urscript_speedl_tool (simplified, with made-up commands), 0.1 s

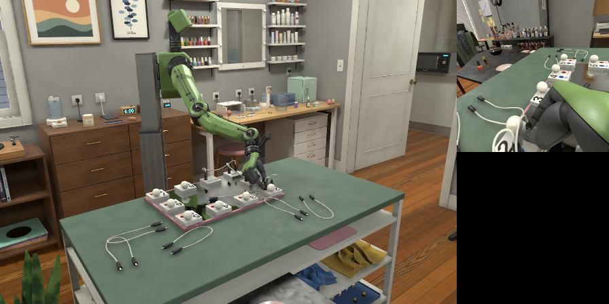R 125 529 1289, 49 77 -41, -65 1 -76, 0, tips 16 36 124, 16 56 125, 7 45 63, -10 43 55. Base. Camera 1415, -1 29 96, 100 2 0

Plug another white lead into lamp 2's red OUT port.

speedl(in_tool([0.016, 0.005, -0.008, 0.00, 0.00, 0.00]), a=5)
rq_move(255)
set_thumb([-0.010, -0.109, 0.059])
set_index([-0.027, 0.105, 0.065])
set_middle([0.000, 0.000, 0.000])
set_ring([0.000, 0.000, 0.000])
set_base([0.000, 0.000, 0.00])
